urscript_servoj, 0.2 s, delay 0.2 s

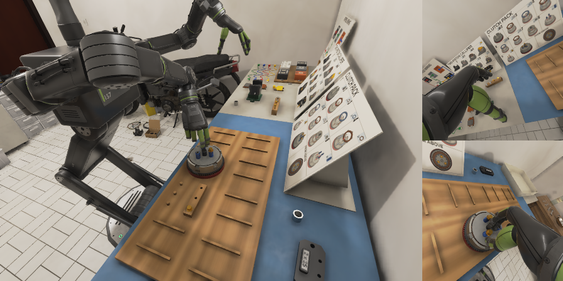R joints 108 8 -115 104 -96 97 -28, 441 -61 104, 1 0 -100, 51 -86 0, 22, tips 15 28 124, 24 65 125, 6 66 125, -10 40 66, -21 39 59. L joints 91 58 -56 105 73 -97 41, 495 293 317, 0 0 -100, -100 0 0, 96, tips 15 12 123, 21 -106 124, 4 -106 125, -13 -107 122, -28 -104 102. Torso joints 375. Base. Camera 624 -566 505, -23 77 -60, 97 24 -7
servoj([1.8782, 0.1468, -2.0125, 1.8100, -1.6794, 1.6856, -0.4958]) # right
rq_move(196) # right
set_thumb([0.015, 0.028, 0.124]) # right
set_index([0.024, 0.065, 0.125]) # right
set_middle([0.006, 0.066, 0.125]) # right
set_ring([-0.010, 0.040, 0.066]) # right
set_little([-0.021, 0.039, 0.059]) # right
servoj([1.5951, 1.0182, -0.9759, 1.8402, 1.2818, -1.6962, 0.7083]) # left
rq_move(0) # left
set_thumb([0.015, 0.012, 0.123]) # left
set_index([0.021, -0.106, 0.124]) # left
set_middle([0.004, -0.106, 0.125]) # left
set_ring([-0.013, -0.107, 0.122]) # left
set_little([-0.028, -0.104, 0.102]) # left
set_torso([0.375])
set_base([0.000, 0.000, 0.0000])

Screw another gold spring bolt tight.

servoj([1.9651, 0.3978, -2.1170, 2.1378, -2.1380, 1.2488, -1.1459]) # right
rq_move(194) # right
set_middle([0.006, 0.065, 0.125]) # right
set_ring([-0.010, 0.040, 0.065]) # right
servoj([1.5915, 1.0204, -0.9768, 1.8423, 1.2802, -1.6927, 0.7085]) # left
set_torso([0.376])
set_base([0.000, 0.000, 0.0001])
